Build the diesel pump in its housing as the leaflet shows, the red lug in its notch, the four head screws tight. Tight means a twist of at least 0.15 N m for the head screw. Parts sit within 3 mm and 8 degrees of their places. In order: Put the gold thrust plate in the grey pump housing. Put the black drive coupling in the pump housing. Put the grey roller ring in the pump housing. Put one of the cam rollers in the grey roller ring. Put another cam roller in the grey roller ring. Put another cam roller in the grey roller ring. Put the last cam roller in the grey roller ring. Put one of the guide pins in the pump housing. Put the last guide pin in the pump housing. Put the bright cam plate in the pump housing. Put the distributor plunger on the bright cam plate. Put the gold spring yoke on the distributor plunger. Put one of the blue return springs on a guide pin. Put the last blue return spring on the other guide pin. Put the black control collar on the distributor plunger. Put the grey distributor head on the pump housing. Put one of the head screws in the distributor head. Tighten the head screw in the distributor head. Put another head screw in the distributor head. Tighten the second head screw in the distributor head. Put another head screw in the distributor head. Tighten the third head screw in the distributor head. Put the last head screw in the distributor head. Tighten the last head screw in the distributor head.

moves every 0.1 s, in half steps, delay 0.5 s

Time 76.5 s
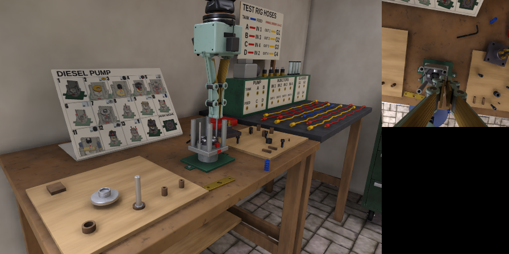C515 R516537428500600500572500569003e558363362

R500510500
R500510500
hold
hold
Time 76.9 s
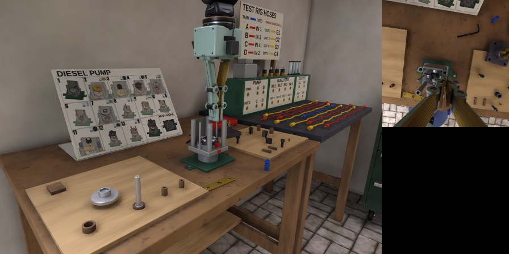C515 R517539428500600500572500569003e557364364

hold
hold
R500500500500500500514
R500500500500500500510
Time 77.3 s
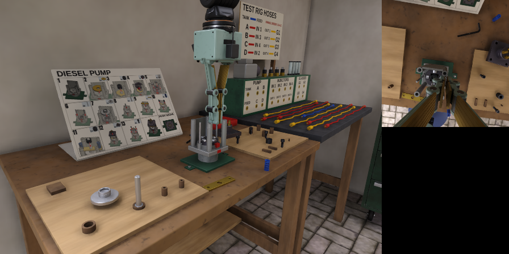C515 R517541428500600500572500569003e556365365

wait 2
R500492500
R500476500
R498462499500498500500
R498456496
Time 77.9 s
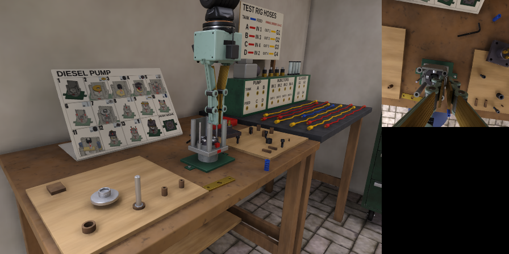C515 R517541428500600500572500569013e556365365

R481464479500484500522
R452480451500464500500
R426498425498446499500
R414506411498434499500
